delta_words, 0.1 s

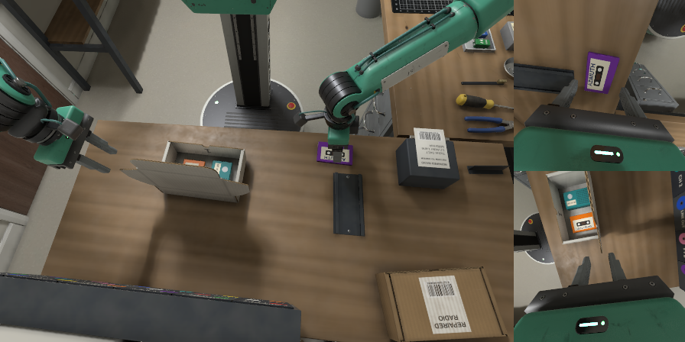R -356 539 264, 31 95 -3, -15 1 -99, 35. L 186 692 369, 18 98 -3, 15 0 99, 81. Base. Camera 752, -5 92 39, 100 5 0

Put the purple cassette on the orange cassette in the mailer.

R right 0 L down 26 tipaway 0 B500500500
